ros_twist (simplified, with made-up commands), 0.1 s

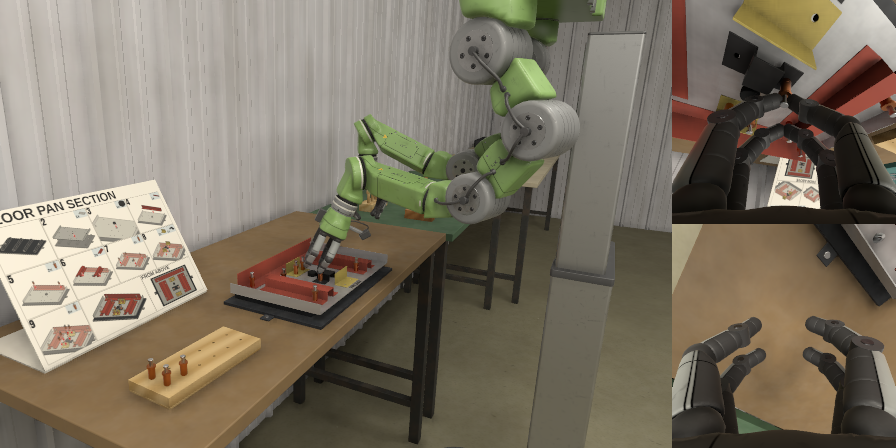R 493 -196 969, 0 0 -100, 72 69 0, 43, tips 19 -30 147, 18 30 147, -18 29 146, -18 -29 146. L 466 161 922, 37 22 -91, -50 86 0, 2, tips 18 9 146, 18 -9 146, -18 -5 146, -18 5 146. Base. Camera -124 1178 1352, 45 -85 -27, -88 -47 2

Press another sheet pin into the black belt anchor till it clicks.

right_twist: {linear: {x: 0.000, y: 0.000, z: 0.000}, angular: {x: 0.00, y: 0.00, z: 0.00}}
right_gripper: {position: 0.043}
right_thumb: {thumb_x: 0.000, thumb_y: 0.000, thumb_z: 0.000}
right_index: {index_x: 0.000, index_y: 0.000, index_z: 0.000}
right_middle: {middle_x: 0.000, middle_y: 0.000, middle_z: 0.000}
right_ring: {ring_x: 0.000, ring_y: 0.000, ring_z: 0.000}
left_twist: {linear: {x: -0.004, y: 0.002, z: -0.026}, angular: {x: 0.00, y: 0.00, z: 0.00}}
left_gripper: {position: 0.000}
left_thumb: {thumb_x: 0.000, thumb_y: 0.000, thumb_z: 0.000}
left_index: {index_x: 0.000, index_y: 0.000, index_z: 0.000}
left_middle: {middle_x: 0.000, middle_y: 0.000, middle_z: 0.000}
left_ring: {ring_x: 0.000, ring_y: 0.000, ring_z: 0.000}
cmd_vel: {linear: {x: 0.000, y: 0.000}, angular: {z: 0.00}}
